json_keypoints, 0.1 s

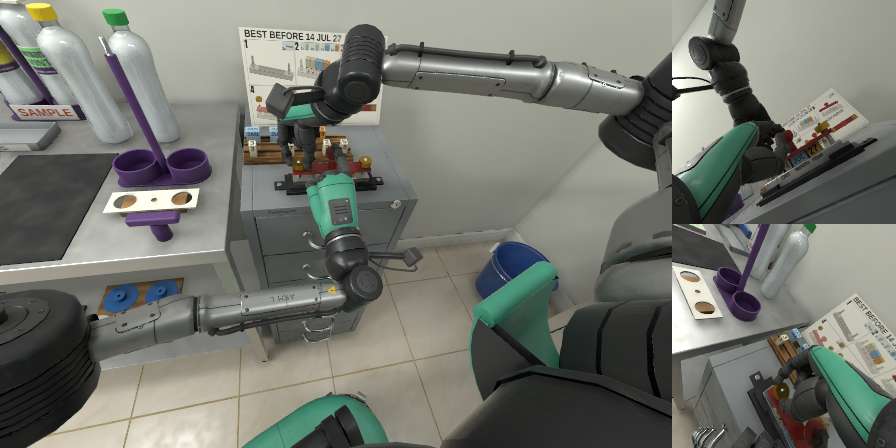R 524 -212 922, 1 0 -100, 98 19 1, 4, tips 2 33 124, 24 58 125, 6 45 70, -10 41 63, -21 41 56. L 474 -256 895, 86 -25 -45, -44 10 -89, 0, tips 32 -78 94, 29 -110 122, 6 -40 64, -10 -37 59, -22 -38 55. Base. Head -31 40. Camera 157 -43 1223, 51 -40 -76, -50 -86 10
{"right": {"points": [522.5, -211.6, 1041.9, 511.9, -213.9, 921.8, 535.7, -209.3, 922.1], "thumb": [2.4, 32.5, 123.6], "index": [23.8, 58.4, 125.3], "middle": [6.4, 45.0, 70.0], "ring": [-10.1, 40.8, 62.7], "little": [-21.3, 40.8, 55.8]}, "left": {"points": [371.5, -225.5, 948.9, 469.9, -254.6, 885.9, 478.7, -256.6, 903.7], "thumb": [32.4, -78.4, 94.2], "index": [29.0, -110.0, 121.5], "middle": [5.7, -40.1, 63.7], "ring": [-10.0, -37.5, 59.2], "little": [-21.8, -37.6, 54.8]}, "base": [0.0, 0.0, 0.000], "head": [-0.541, 0.698]}

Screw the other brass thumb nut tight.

{"right": {"points": [523.8, -212.5, 1041.7, 515.1, -214.3, 921.6, 534.8, -210.6, 921.8], "thumb": [18.7, 44.0, 120.6], "index": [18.9, 48.1, 121.3], "middle": [6.3, 45.0, 69.6], "ring": [-10.1, 40.8, 63.0], "little": [-21.2, 40.9, 55.3]}, "left": {"points": [373.6, -226.3, 943.1, 470.8, -254.3, 877.8, 479.9, -256.6, 895.5], "thumb": [32.4, -78.4, 94.0], "index": [26.5, -85.0, 127.0], "middle": [5.7, -40.2, 64.0], "ring": [-10.1, -37.3, 59.2], "little": [-21.9, -37.4, 55.6]}, "head": [-0.540, 0.697]}
